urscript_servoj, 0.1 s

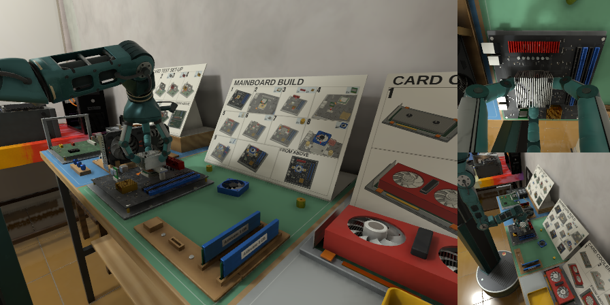R joints -52 -6 109 34 -81 123, 213 273 873, -1 0 -100, 35 -94 0, 56, tips 0 -40 152, 34 20 152, -26 15 150. Torso joints 787. Base. Camera 480 -314 1060, -8 95 -29, 100 8 -2
servoj([-0.9134, -0.1083, 1.9067, 0.5927, -1.4140, 2.1543])
rq_move(158)
set_thumb([0.000, -0.040, 0.152])
set_index([0.034, 0.020, 0.152])
set_middle([-0.026, 0.015, 0.150])
set_torso([0.787])
set_base([0.000, 0.000, 0.0000])

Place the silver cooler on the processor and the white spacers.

servoj([-0.9149, -0.1099, 1.8892, 0.5942, -1.3968, 2.1448])
rq_move(184)
set_thumb([0.000, -0.023, 0.148])
set_index([0.016, 0.002, 0.145])
set_middle([-0.018, 0.009, 0.147])
set_base([0.000, 0.000, -0.0002])
